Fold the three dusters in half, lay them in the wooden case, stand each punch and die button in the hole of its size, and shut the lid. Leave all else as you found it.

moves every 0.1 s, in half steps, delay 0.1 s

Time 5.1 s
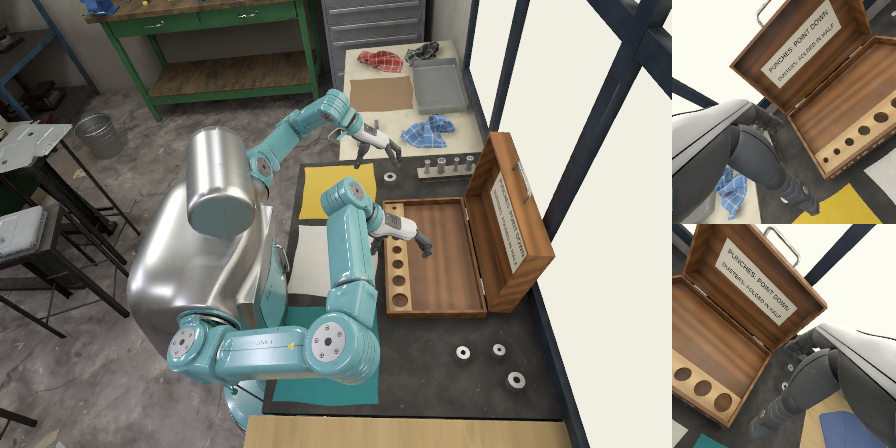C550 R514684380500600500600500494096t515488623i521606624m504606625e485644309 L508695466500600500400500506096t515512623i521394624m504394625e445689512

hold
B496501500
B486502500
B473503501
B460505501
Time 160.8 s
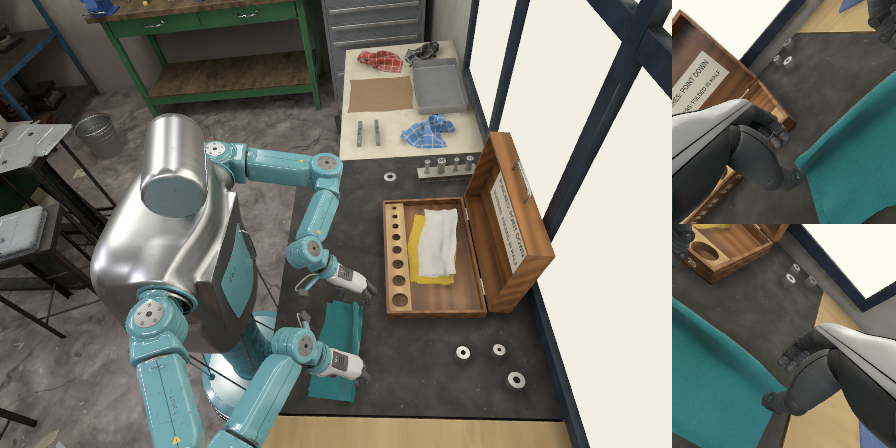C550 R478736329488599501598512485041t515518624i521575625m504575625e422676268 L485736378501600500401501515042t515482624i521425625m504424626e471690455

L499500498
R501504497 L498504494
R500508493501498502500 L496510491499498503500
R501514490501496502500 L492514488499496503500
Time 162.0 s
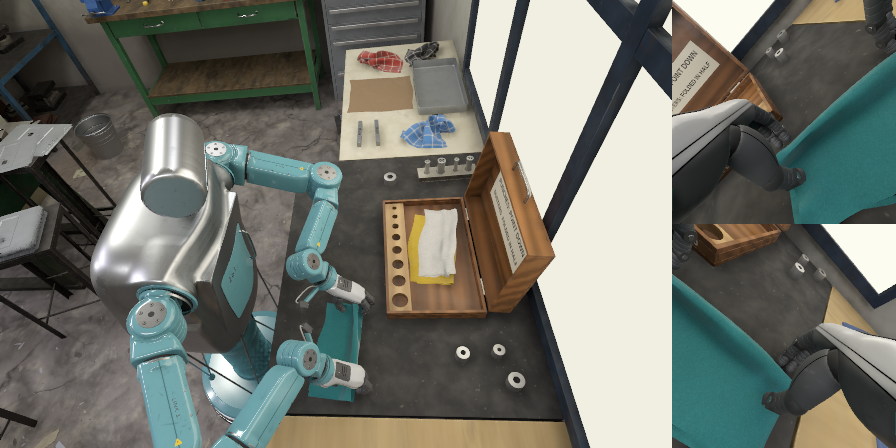C550 R478745326487599502599513488041t515518624i521575625m504575625e420679267 L483744375500600500401500512042t515482624i521425625m504424626e469695451

hold
Rt500501500i500499500m500499500 Lt500499500i500501500m500502500
Rt500503500i500498500 Lt501497500
R501500502t500501500i500499500 Lt500499500i500500501
Rt500504500i500498500m500499500 Lt500496500i500502500m500502500
Rt501511498i500493499m500496499 Lt501490498i500507499m500504499
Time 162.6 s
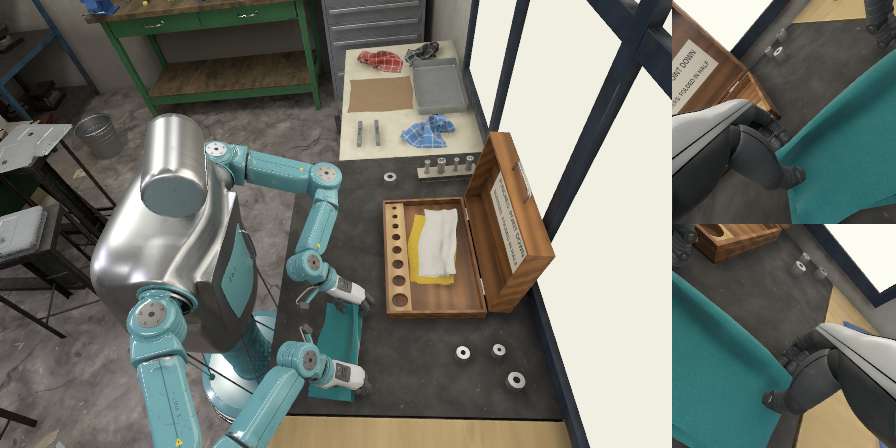C550 R478746326488599502599513488039t515520624i521573625m504574625e420680267 L483745375500600500401500512039t515480624i521426625m504426626e469696451

Rt500501500i500499500m500499500 Lt500499500i500502500m500501500
Rt500507498i500495499m500497499 Lt500494499i500505499m500503499
R500502500t499499501i500500501m500498501 Lt499501501i500501500m500502500
Rt499501501i500498501m500496501 Lt500498500i500503500m500501500
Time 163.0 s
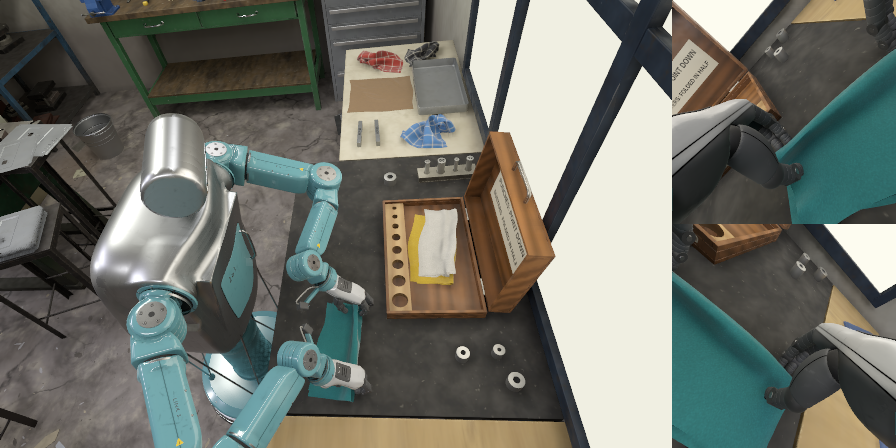C550 R478746327488599502599513488030t516525624i521570625m504572625e420680268 L483745375500600500401500512031t515475624i521430625m504428625e469696451

Rt500499501i500500501m500500501 Lt500502501i500499501
Rt501509498i500493498m500497499 Lt500498500i500501500m500501500
Rt500501500i500499500m500498500 L500502500t501488497i500507498m500504499
Rt500499501m500498500 Lt500499500i500501500m500503500
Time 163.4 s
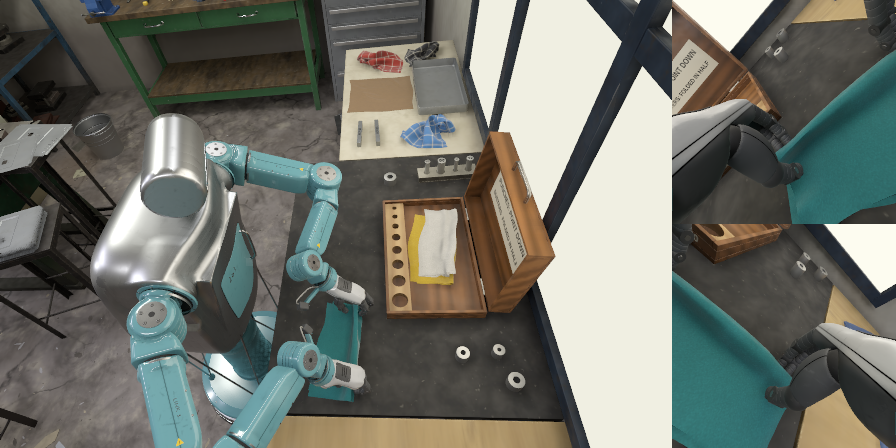C550 R478746327488599502599513488025t515528624i521567625m504569625e420680268 L483745375500600500401500512029t515474624i521431626m504430625e469696451

Lt500496499i500503500m500501500
Rt500499500i500499500m500499500 Lt499505502i500498501
Rt500503499i500497499 Lt500502500
Rt500501500i500498500 Lt500496499i500503499m500502500
Rt500502500i500498500m500499500 Lt500500501i500501500
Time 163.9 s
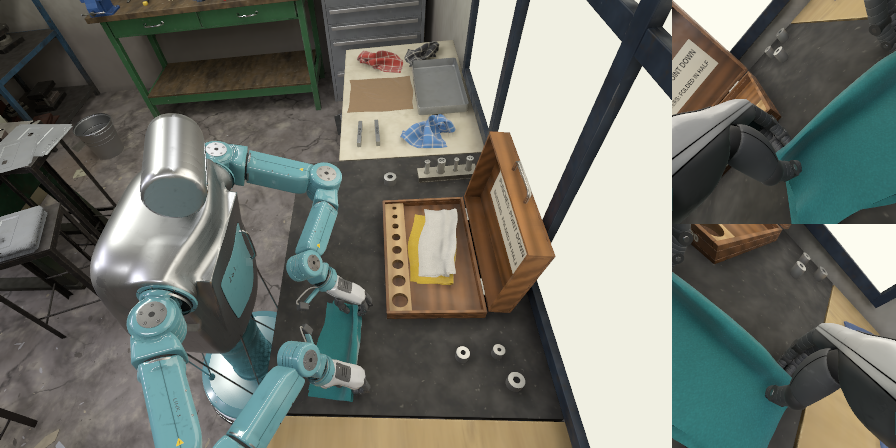C550 R478746327488599502599513488023t515528624i521566625m504567625e420680268 L483745375500600500401500512023t515471624i521434625m504432625e469696451

Rt500506499i500496499m500498499 Lt500497500i500502500m500501500
Rt499500500i500501500m500498500 Lt501491498i500506499m500502499
Rt500499500i500499500m500499500 Lt500500501i500500501m500500501
R500502500t500499500 Lt500503501i500499501m500499501
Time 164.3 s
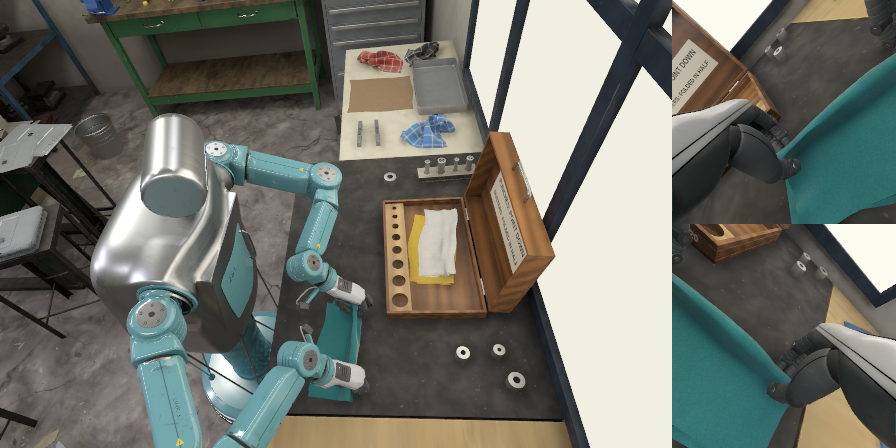C550 R478746327488599502599513488017t515532624i521563625m504565625e420680268 L483745375500600500401500512016t515467624i521437625m504434625e469696451

Rt501510498i500493499m500497499 Lt500498500i500502500m500501500
Rt500499500i500500501m500499500 Lt500501500i500501500m500503500
Rt500501500i500499500m500499500 Lm500504500
Rt501507498i500494498m500496499
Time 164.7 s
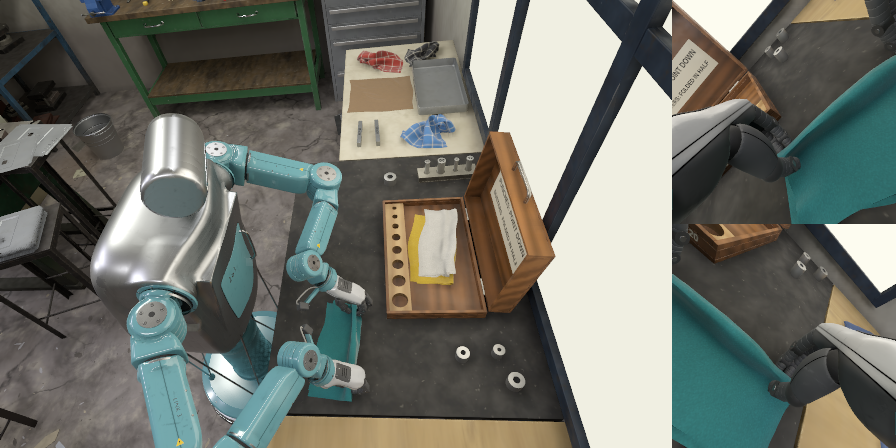C550 R478747327488599502599513488012t516535623i521560625m504563625e420680268 L483745375500600500401500512014t516466624i521439625m504435625e469696451

Rt502516495i499489496m500494498 Lt499500500i500501500m500501500
Rt503524491i499485494m500491497 Lt500499500
Lt500493498i500505498m500502499
Rt502515494 Lt500498500i500501500m500503500
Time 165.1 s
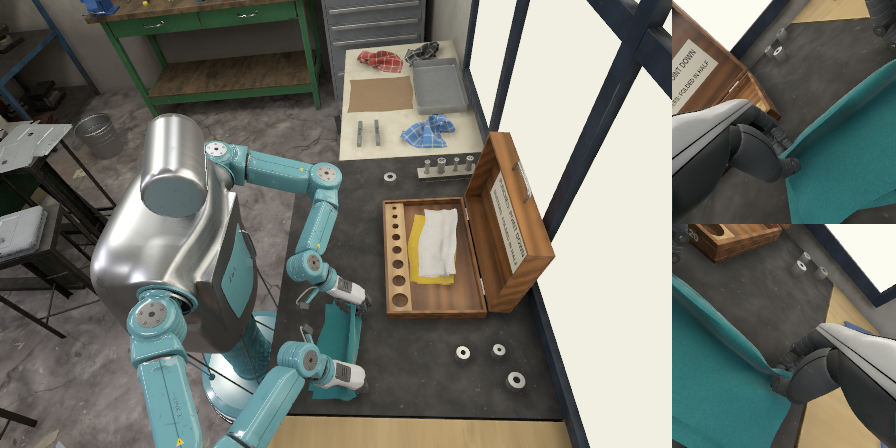C550 R478747327488599502599513488001t516541621i521556623m504558623e420680268 L483745375500600500401500512014t515468624i521439625m504438625e469696451

Ri500488496m500497499 Lt501495498i500504499m500502499
Rt502519491i499485494m500495498 Lt502483494i499512496m500506498
Rt502520491i499484494 Lt504470486i499521491m501510495
R499502498t503528485i498478490m501492497 Lt504470484i499520490m501511495
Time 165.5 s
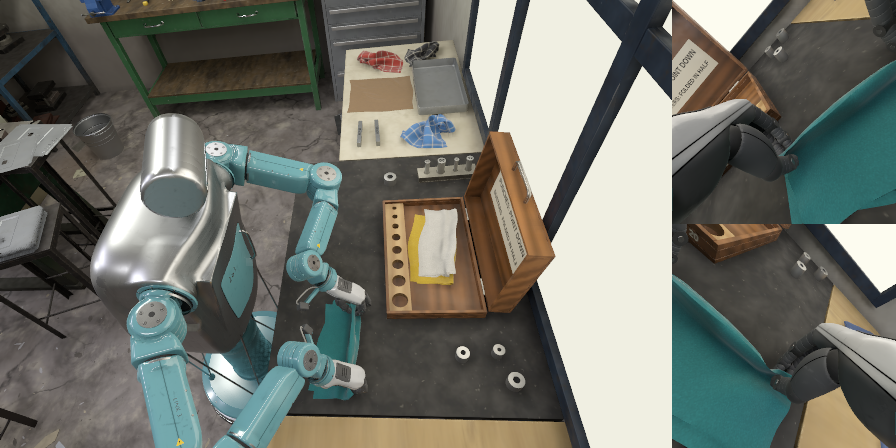C550 R478747327488599502599513488000t516542622i521556624m504556623e420680268 L483745375500600500401500512002t516460622i521445624m504441624e469696451

Rt504530484i499477489m501492497
Ri498477488m500491496 Lt504474485m500509496
Rt503531483i497476488m500491496 L501502502t506474485i498521489
Lt507473485i499522489m500510496
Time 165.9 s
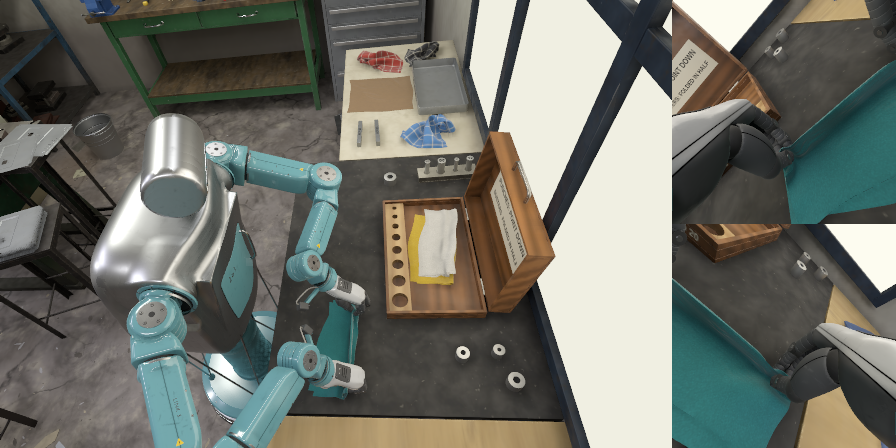C550 R478747326488599502599512488000t517542622i522556625m505554623e420680268 L483745375500600500401500512000t513455620i520445624m504444623e469696451

Rt504531483i498475488m501491496
R500500500
Rt504532482m500491496 Li498523489m502511496
Ri498475487m500491496
Lt507472484m501511495
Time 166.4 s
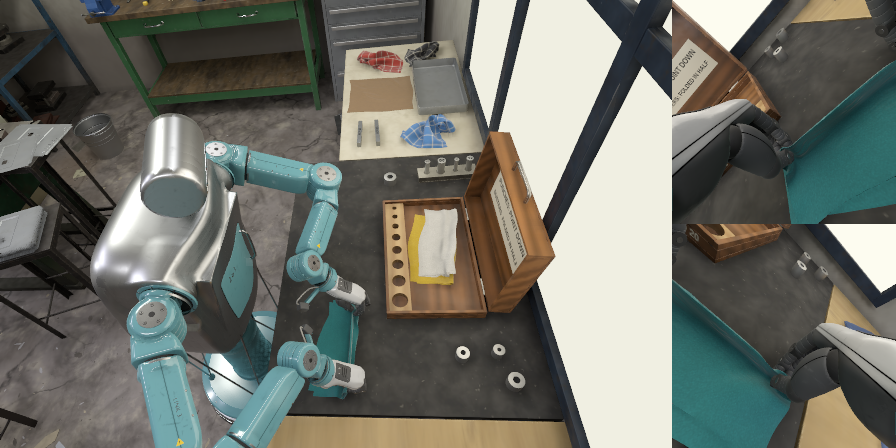C550 R478747327488599502599513488000t516542622i521556625m505553623e420680268 L483745375500600500401500512000t513455621i521446624m504445624e469696451

Rt504533482 Lt506471483
Ri497475487m500491495 Li497523488
R500492500 L500492500
R500482500499500498500i497474487m500490495 L500482500
